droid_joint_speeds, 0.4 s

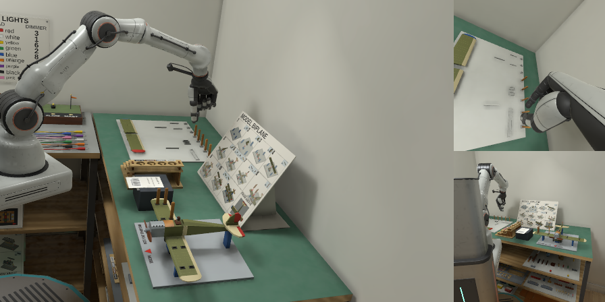R joints 10 38 70 5 57 -67, 785 -63 165, -8 -14 -99, 86 49 -14, 4, tips 22 48 177, 22 85 178, 9 62 105, -14 57 94, -30 55 85. Torso joints 485. Base. Camera -599 -1291 793, 74 56 -38, 64 -75 16

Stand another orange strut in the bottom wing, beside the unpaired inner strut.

[-0.15, 0.20, -0.22, 0.43, -0.24, -0.66, 0.97, 0.000, 0.000, 0.000, 0.000, 0.000, 0.000, 0.000, 0.000, 0.000, 0.000, 0.000, 0.000, 0.000, 0.000, 0.000, 0.000, 0.000, 0.000, 0.000]
